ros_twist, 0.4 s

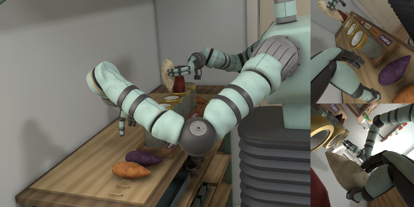R 435 -5 242, 87 48 -2, -48 87 0, 45, tips 12 8 105, 18 66 105, 3 66 105. L 464 325 148, 6 -1 -100, -3 100 -1, 64, tips 13 -1 105, 18 -78 106, 3 -77 106. Base. Camera -17 1247 539, 37 -88 -30, -93 -36 -9

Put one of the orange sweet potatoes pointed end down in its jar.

right_twist: {linear: {x: 0.001, y: 0.000, z: -0.016}, angular: {x: 0.02, y: -0.03, z: 0.01}}
right_gripper: {position: 0.030}
right_thumb: {thumb_x: 0.000, thumb_y: 0.000, thumb_z: 0.000}
right_index: {index_x: 0.000, index_y: 0.000, index_z: 0.000}
right_middle: {middle_x: 0.000, middle_y: 0.000, middle_z: 0.000}
left_twist: {linear: {x: 0.005, y: 0.123, z: -0.118}, angular: {x: 0.00, y: 0.44, z: -0.04}}
left_gripper: {position: 0.064}
left_thumb: {thumb_x: 0.000, thumb_y: 0.000, thumb_z: 0.000}
left_index: {index_x: 0.000, index_y: 0.000, index_z: 0.000}
left_middle: {middle_x: 0.000, middle_y: 0.000, middle_z: 0.000}
cmd_vel: {linear: {x: 0.000, y: 0.000}, angular: {z: 0.000}}
